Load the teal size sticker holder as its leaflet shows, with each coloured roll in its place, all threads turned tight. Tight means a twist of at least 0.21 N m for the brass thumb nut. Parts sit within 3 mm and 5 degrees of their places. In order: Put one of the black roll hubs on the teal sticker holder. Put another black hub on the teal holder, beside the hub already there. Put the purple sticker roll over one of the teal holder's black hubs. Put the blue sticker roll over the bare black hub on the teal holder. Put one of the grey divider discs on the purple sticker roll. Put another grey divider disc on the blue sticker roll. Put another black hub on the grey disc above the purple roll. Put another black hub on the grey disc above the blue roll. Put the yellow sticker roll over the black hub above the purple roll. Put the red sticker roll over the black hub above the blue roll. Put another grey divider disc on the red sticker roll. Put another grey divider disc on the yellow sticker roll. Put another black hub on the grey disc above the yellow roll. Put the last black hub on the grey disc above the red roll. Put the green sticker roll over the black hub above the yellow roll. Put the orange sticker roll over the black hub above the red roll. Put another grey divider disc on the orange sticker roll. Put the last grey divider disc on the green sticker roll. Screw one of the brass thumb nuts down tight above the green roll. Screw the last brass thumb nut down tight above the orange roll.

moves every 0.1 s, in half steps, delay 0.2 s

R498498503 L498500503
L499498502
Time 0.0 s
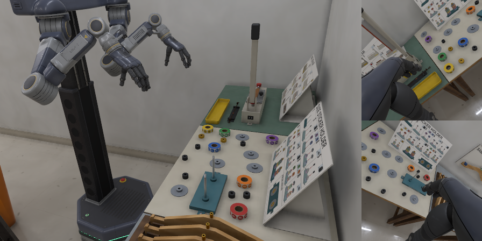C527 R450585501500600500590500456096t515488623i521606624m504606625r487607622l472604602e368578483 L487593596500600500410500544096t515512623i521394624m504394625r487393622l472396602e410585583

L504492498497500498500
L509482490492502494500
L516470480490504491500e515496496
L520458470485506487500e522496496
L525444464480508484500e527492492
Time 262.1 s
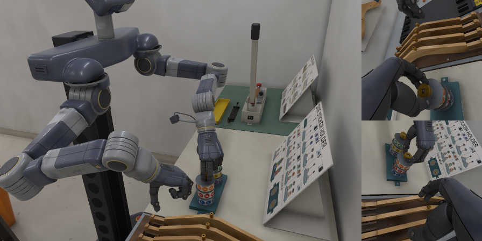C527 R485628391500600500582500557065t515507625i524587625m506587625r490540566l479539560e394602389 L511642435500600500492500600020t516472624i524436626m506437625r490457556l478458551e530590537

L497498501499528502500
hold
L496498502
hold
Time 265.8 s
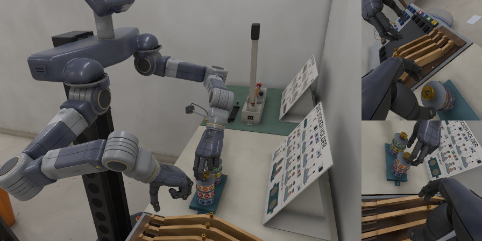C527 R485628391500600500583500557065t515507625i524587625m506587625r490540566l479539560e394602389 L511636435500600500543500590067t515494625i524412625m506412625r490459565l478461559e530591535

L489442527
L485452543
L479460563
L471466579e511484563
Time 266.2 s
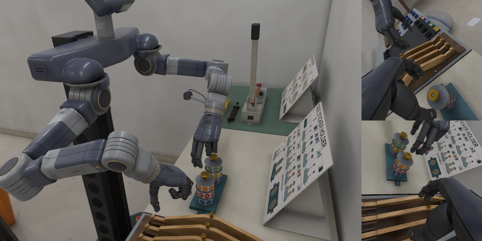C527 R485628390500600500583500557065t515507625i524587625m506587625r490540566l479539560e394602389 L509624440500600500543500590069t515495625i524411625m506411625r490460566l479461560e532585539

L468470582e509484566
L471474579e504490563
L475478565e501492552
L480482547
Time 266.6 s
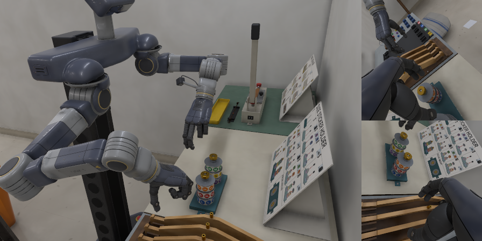C527 R485628391500600500582500557065t515507625i524587625m506587625r490540566l479539560e394602389 L502618457500600500543500590069t515495625i524411625m506411625r490460566l479461560e533582553

L489490527
hold
hold
hold
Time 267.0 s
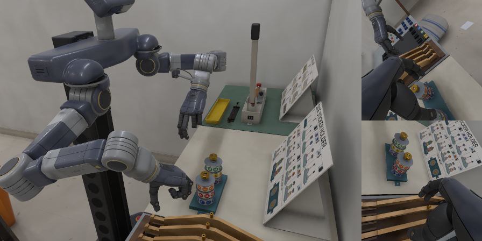C527 R485628391500600500582500557065t515507625i524587625m506587625r490540566l479539560e394602388 L500615463500600500543500590069t515495625i524411625m506411625r490460566l479461560e533581559

L498500503
hold
hold
hold
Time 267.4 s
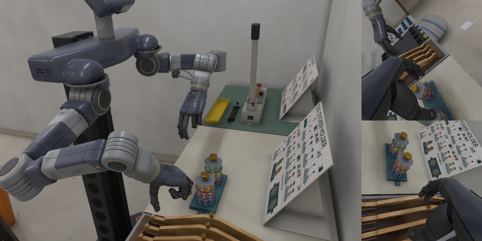C527 R485628391500600500583500557065t515507625i524587625m506587625r490540566l479539560e394602388 L500615463500600500543500590069t515495625i524411625m506411625r490460566l479461560e533581558

hold
hold
hold
hold
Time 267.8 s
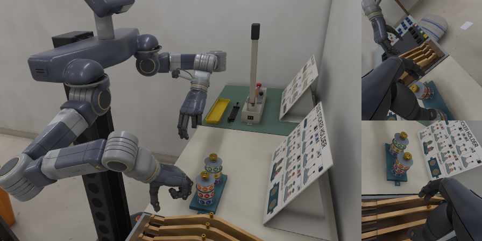C527 R485628391500600500582500557065t515507625i524587625m506587625r490540566l479539560e394602388 L500615463500600500543500590069t515495625i524411625m506411625r490460566l479461560e533581558

done
